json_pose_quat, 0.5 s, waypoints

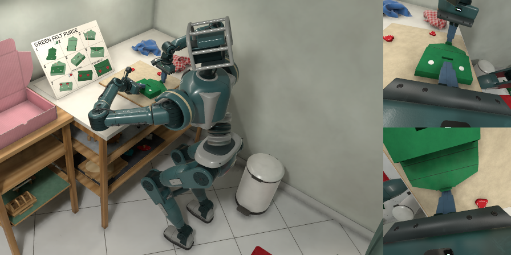R 387 -183 25, 2 6 -100, 99 -15 1, 0. L 410 -25 54, -13 -91 -39, -99 14 -1, 0. Base. Camera -572 1257 1154, 34 -69 -64, -82 -55 14
{"right": {"position": [0.387, -0.183, 0.025], "rotation": [0.015, -0.757, -0.653, -0.026], "gripper": 0.000}, "left": {"position": [0.410, -0.025, 0.054], "rotation": [0.416, 0.545, -0.632, 0.363], "gripper": 0.000}, "base": [0.000, 0.000, 0.000]}

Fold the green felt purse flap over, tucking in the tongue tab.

{"right": {"position": [0.388, -0.179, 0.029], "rotation": [0.052, -0.754, -0.651, -0.067]}, "left": {"position": [0.410, -0.025, 0.051], "rotation": [0.414, 0.546, -0.633, 0.359]}}
